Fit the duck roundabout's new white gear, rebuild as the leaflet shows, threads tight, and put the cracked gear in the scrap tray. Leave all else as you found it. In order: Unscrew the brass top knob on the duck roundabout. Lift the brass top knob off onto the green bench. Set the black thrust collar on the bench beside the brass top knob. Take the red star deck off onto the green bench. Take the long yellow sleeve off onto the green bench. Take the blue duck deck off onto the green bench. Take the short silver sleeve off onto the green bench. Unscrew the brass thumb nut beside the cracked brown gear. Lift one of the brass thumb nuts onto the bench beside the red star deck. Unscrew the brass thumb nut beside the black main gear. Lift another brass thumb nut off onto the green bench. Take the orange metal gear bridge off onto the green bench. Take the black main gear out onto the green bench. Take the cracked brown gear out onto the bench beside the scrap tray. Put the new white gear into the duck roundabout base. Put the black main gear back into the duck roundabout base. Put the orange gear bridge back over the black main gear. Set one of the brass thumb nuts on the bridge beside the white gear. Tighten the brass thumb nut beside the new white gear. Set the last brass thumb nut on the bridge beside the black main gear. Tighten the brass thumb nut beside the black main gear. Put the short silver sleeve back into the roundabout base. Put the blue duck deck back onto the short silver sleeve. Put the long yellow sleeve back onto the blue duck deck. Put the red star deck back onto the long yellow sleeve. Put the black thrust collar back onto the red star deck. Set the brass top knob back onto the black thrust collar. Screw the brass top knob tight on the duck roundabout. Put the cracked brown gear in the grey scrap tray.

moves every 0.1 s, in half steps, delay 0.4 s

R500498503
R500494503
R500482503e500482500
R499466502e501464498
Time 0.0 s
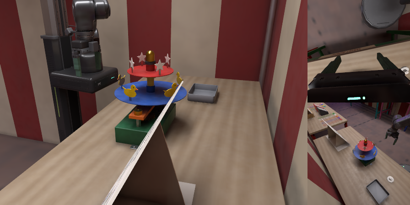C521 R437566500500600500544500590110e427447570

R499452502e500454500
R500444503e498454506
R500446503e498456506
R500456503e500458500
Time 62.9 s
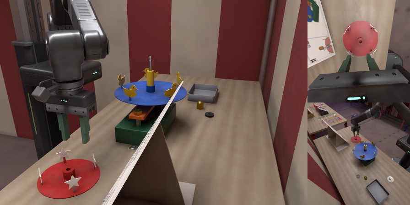C521 R454578398500600500404500528046e437466472

R554440578497508500500
R556440576500510500500
R556442576500508500500
R556442576500508500500
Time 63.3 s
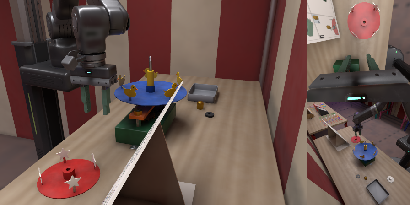C521 R466566414499600498405500531046e441452486

R556444579
R556446579
R556450582500498500500
R555450583503494500500
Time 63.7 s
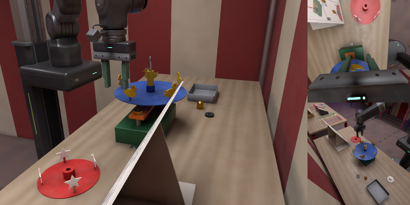C521 R478554430499600497407500537046e443443499

R554456582504490498500
R550462574504490498500
R539482559503492500500
R526510539503494500500
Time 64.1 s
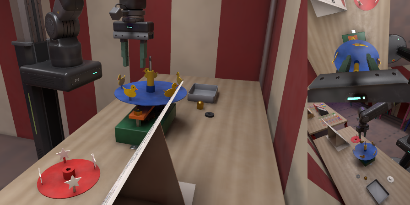C521 R490543447499600497407500536046e444436512

R512540521
R503562510
R498568503
R499560502
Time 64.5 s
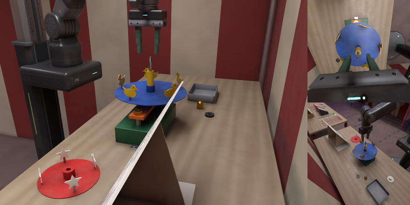C521 R498540459500600499405500530046e445434519

R499550502
R500544500
R497532500
R497514500
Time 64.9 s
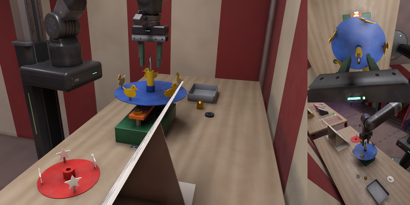C521 R499553460500600500405500530046e451438516

hold
hold
R499498502500498500460
R499498502500498500460
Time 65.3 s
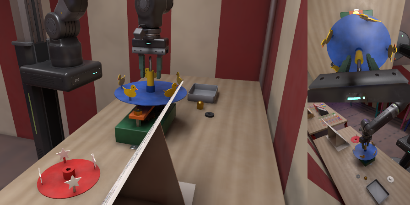C521 R499560460500600500405500530046e453441514

R499498502500500500460
R499498502500500500462
hold
hold
hold
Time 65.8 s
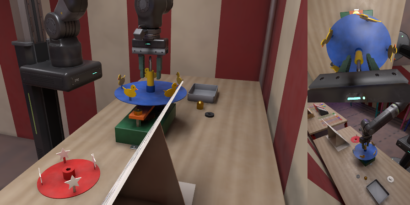C521 R499560460500600500404500529027e453441514

R499494502
R499486502
R499472502
R498458503
R498438503
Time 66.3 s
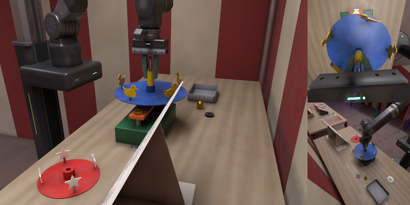C521 R499560460500600500404500529022e453441514

R499422502
R499414502
R499418502
R499432502
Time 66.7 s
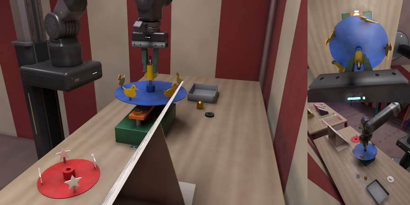C521 R499552460500600500404500529022e450437516

R499452502
R499476502
hold
R499498502
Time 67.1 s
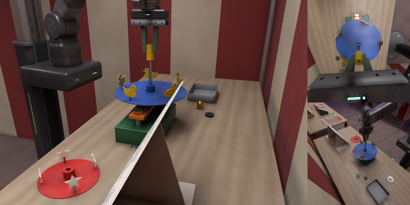C521 R499535460500600500404500529022e444432521

hold
R497496498498500499500
R494492478493502500500
R489492454488502503500
R487510433
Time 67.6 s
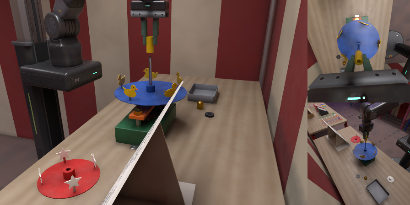C521 R499532460500600500404500529022e443432521

R486530422496498502500
R483544413
R482548410
R484554411501498498500
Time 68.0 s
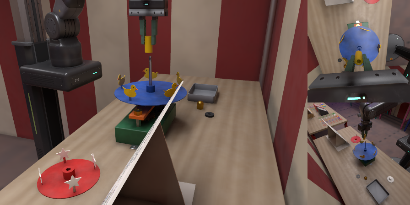C521 R497532452498600495405500530022e444433518

R486562415
R488570422
R494576428501500498500
R496584438
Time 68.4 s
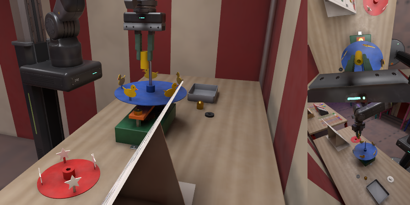C521 R494543432498600495404500529022e449443504

R500590446501500498500
R503594455501500498500
R505596459501502498500
R506598462501502498500
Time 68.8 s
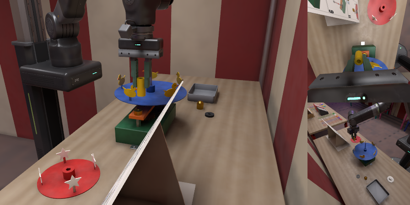C521 R493559416499600497404500528022e453457490

R505596466503502500500
R504584478
R501568488501500498500
R500548497
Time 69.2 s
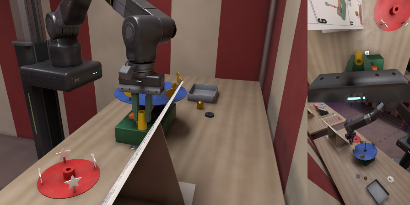C521 R494580406500600499404500529022e458474479

R499532502
R500514503
hold
hold
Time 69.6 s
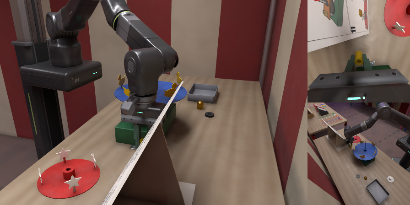C521 R494596403500600500404500529022e460487473

hold
hold
R499498502500500500524
hold
hold
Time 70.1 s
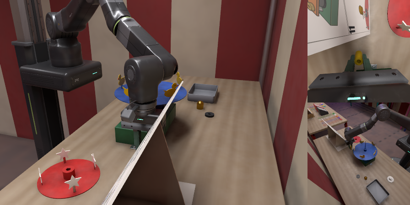C521 R495598403500600500404500529022e461489473

hold
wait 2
R499486502
R498464503
R501438508497500500500
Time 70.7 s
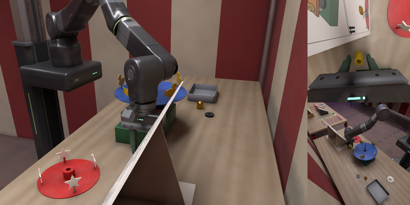C521 R494598403500600500404500529046e461489473

R506418515497502500500
R513408527496504502510
R516406539494506501500
R520408547493506502500
R519408549493508502500
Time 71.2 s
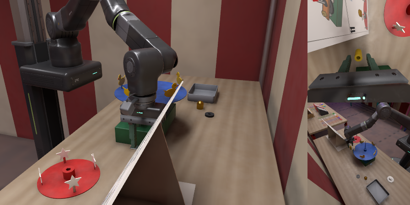C521 R495589404500600499404500529046e459480476

R521408548493508502500
R521408548493508502500
R520410550495506504500
R518410553494506505500
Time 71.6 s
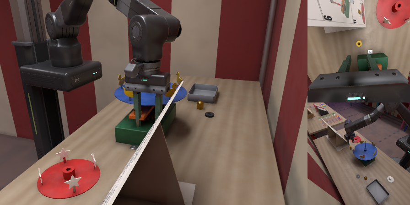C521 R498570411499600495406500534054e458465487

R515416561489504504500
R508428573488500506500
R500444584485498506500
R491464593484494508500
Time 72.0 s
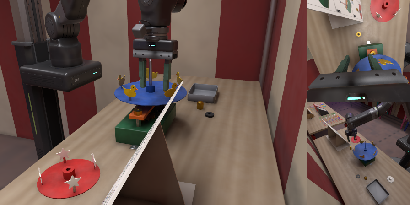C521 R503551421496599490408500539056e457453498

R485480598482490507500
R480494597481488506500
R478508593481488506500
R480522585481490509500
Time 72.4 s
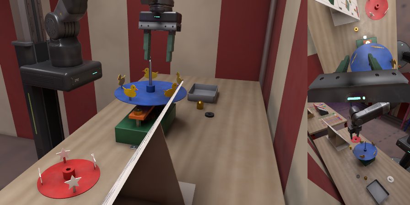C521 R504537437492598480408500539056e452440514

R490544564482494507500
R500568540484498505500
R502588514488500503500
R499594492493500502500
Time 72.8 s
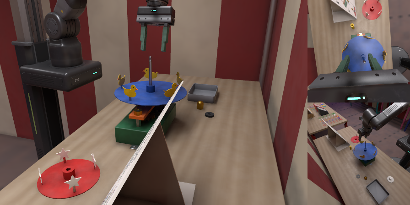C521 R500537457490593466405501531056e447432528

R493586480496500502500
R491572476
R491556481
R494544491
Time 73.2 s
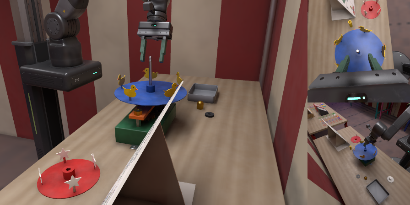C521 R500552464487589456404500529056e456437527

R498530499
R499514502
hold
hold
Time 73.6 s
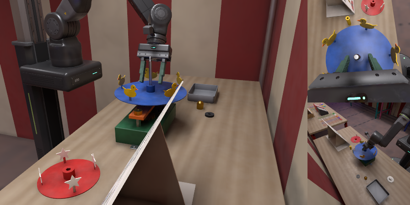C521 R499567459486588455404500529056e463445521

hold
hold
hold
R498498499
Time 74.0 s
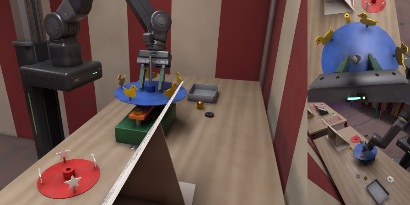C521 R499570459486588455404500529056e464446520

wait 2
R497498500
hold
R497498500500500500460
R499500502500500500460
R499498502500500500460
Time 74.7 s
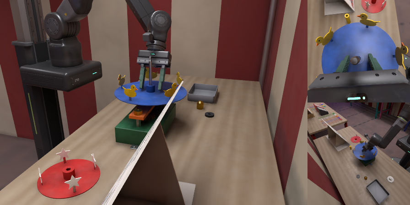C521 R498570459486588455404500529056e464446520

hold
R499498502500500500460
R499500502500500500490
R499498502498500499490
R499492502500500500490
R499484502
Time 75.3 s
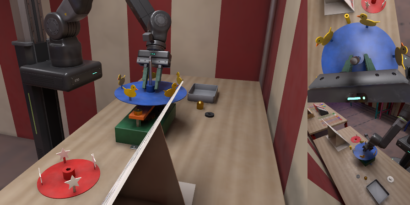C521 R499570459486588455404500529028e464446520

R499464502
R499444502
R499418502
R499402502
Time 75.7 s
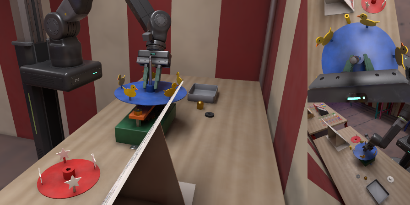C521 R499569459486588455404499529028e463445521

R498394503500502500500
R499400502
R498418503
R499440502
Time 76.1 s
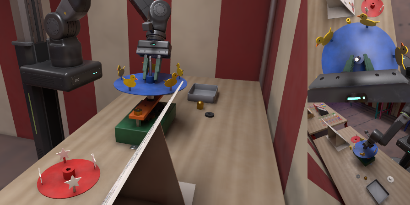C521 R498557459486588455404500529028e455437525

R499468502
hold
hold
R520492490504498498500
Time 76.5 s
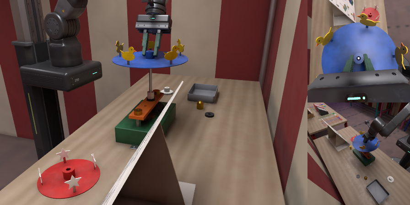C521 R498538459486588455404500530028e447431530

R544486478510498497500
R568482466515496496500
R584482458518496493500
R592486453515494494500
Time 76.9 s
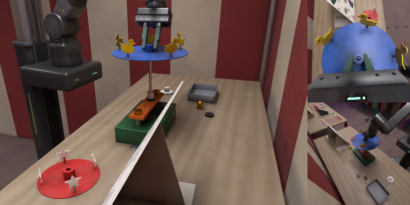C521 R499536459486588455404500529028e447431530

R592496453508494496500
R588520458494492501500
R581542461480492503500
R571564468475490504500
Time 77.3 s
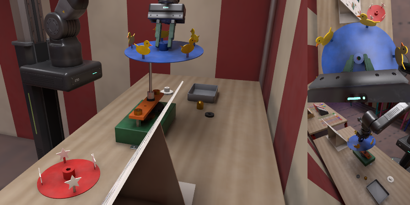C521 R514533451490593466404500527028e457440522

R560578472475486504500
R547588473482484501500
R539594477490482500500
R532598477497480500500
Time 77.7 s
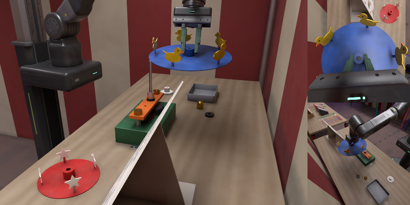C521 R533539442491591460402500522028e471454517

R528600479501480498500
R527600477503480500500
R527600477503480500500
R525600479503480500500
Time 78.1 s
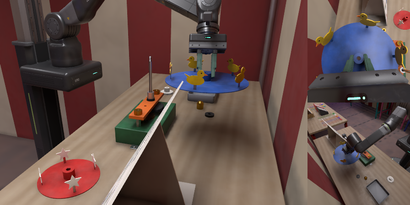C521 R543559436495586450400500510028e481468513

R523596479501480498500
R515584486501486498500
R506568495501492498500
R503546500
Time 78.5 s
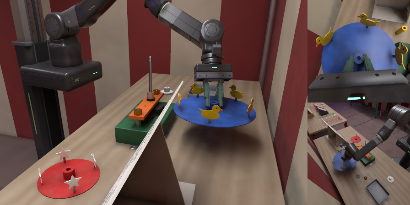C521 R549581431502588452400499495028e487484507

R499530502
R499514502
hold
hold
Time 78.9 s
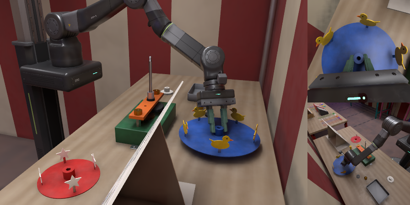C521 R553599428506588453401500486028e490496504

hold
R499500502500500500528
hold
hold
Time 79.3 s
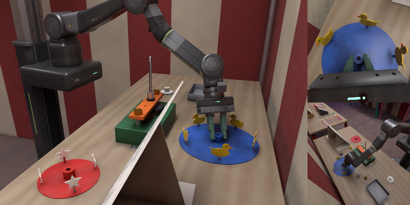C521 R553602428506588453401500486028e490498503

hold
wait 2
R497484500
R499462502
R499438502
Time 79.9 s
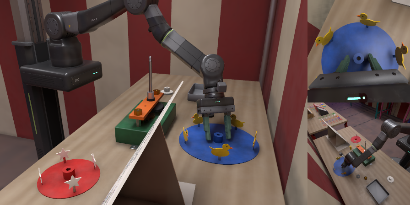C521 R553602428506588453401500486056e490498503

R498422503
R490426510500504500490
R481446523498510499500
R466466542496518499500
R448476564494528501500
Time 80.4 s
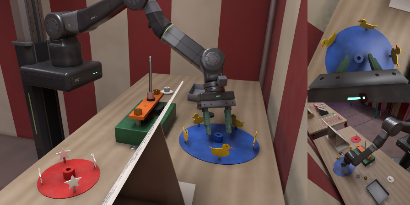C521 R553593428506588453401500486056e488490505

R436480577494534501500
R427478578492534501500
R424474576489532502500
R422468572488528503500
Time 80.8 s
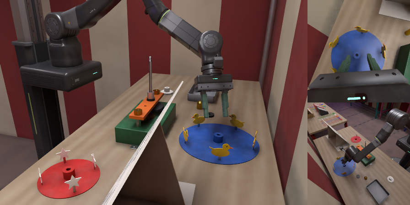C521 R547583435502587451400500496046e486478510

R418462566484522505500
R416460562481518506500
R412460555481512506500
R411462546480506507500
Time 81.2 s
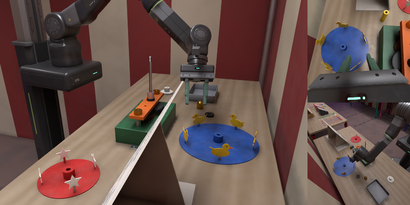C521 R532578451490584446402501520046e482465520

R413470533481502509500
R427484518485498506500
R446506495489498504500
R463528473
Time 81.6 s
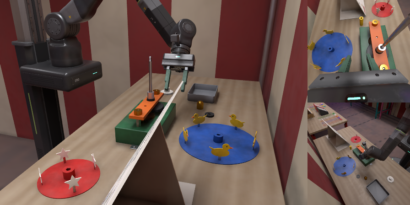C521 R515570463481575437405501530046e475453528

R476540462497500500500
R483538465
R491526478500500500500
R497510490
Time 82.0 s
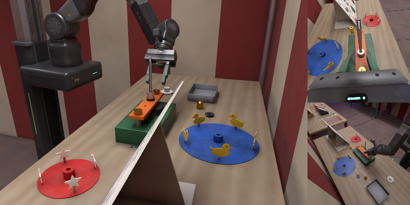C521 R501568465478567429404500529046e473452526

hold
hold
R499498502500500500460
R499500502500500500460
